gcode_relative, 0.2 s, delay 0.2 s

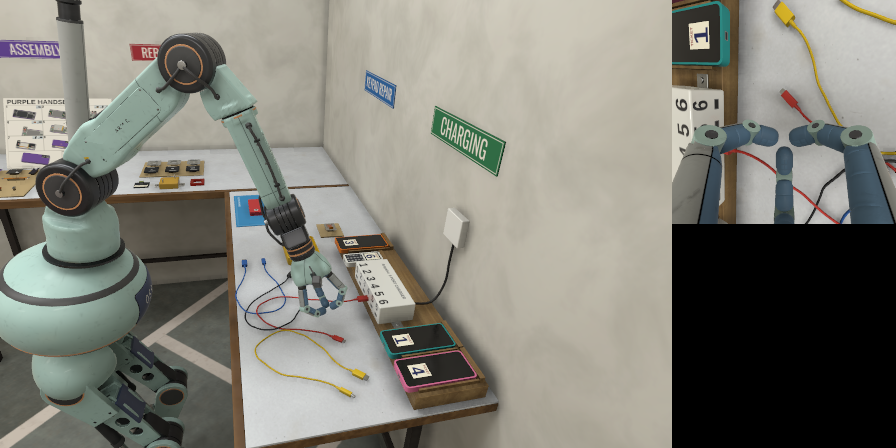R 499 -186 64, 37 -23 -90, -81 40 -44, 14, tips 0 -15 133, 13 7 133, -13 8 133. Base. Camera 303 -957 708, 22 86 -46, 97 -23 5

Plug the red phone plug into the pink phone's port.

G91 G1 X-2.7 Y-4.2 Z-9.2 A0.1 B-2.3 C-3.6 S13.7
